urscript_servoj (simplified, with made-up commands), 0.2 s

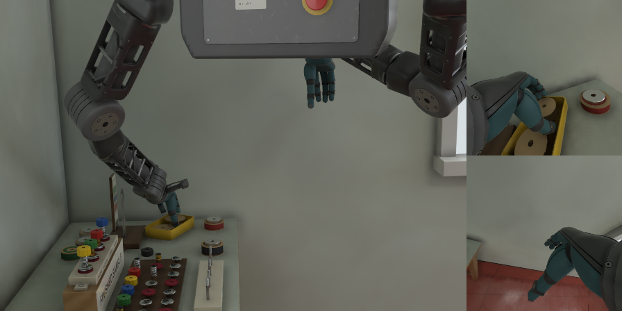R joints 42 2 -56 95 5 -96 56, 525 74 367, 0 0 -100, 100 0 0, 96, tips 15 -12 123, 21 106 124, 4 106 125, -13 107 122. L joints 1 37 -25 61 -53 -10 123, 512 470 34, 38 -11 -92, -84 -45 -29, 62, tips 15 -8 124, 23 -85 125, 6 -86 125, -10 -40 66. Torso joints 596. Base. Camera -1081 -275 591, 92 33 -21, 33 -94 -3
right: servoj([0.7246, 0.0336, -0.9787, 1.6667, 0.0844, -1.6824, 0.9856])
right: rq_move(0)
right: set_thumb([0.015, -0.012, 0.123])
right: set_index([0.021, 0.106, 0.124])
right: set_middle([0.004, 0.106, 0.125])
right: set_ring([-0.013, 0.107, 0.122])
left: servoj([0.0208, 0.6522, -0.4280, 1.0655, -0.9317, -0.1785, 2.1479])
left: rq_move(90)
left: set_thumb([0.015, -0.008, 0.124])
left: set_index([0.023, -0.085, 0.125])
left: set_middle([0.006, -0.086, 0.125])
left: set_ring([-0.010, -0.040, 0.066])
set_torso([0.596])
set_base([0.000, 0.000, 0.0000])

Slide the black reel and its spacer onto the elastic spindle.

right: servoj([0.7240, 0.0341, -0.9788, 1.6677, 0.0844, -1.6828, 0.9857])
left: servoj([-0.0172, 0.7593, -0.5198, 1.2190, -0.7553, -0.2911, 2.0988])
left: rq_move(81)
left: set_thumb([0.015, -0.006, 0.124])
left: set_index([0.023, -0.087, 0.125])
left: set_middle([0.006, -0.087, 0.125])
set_base([0.000, 0.000, 0.0001])
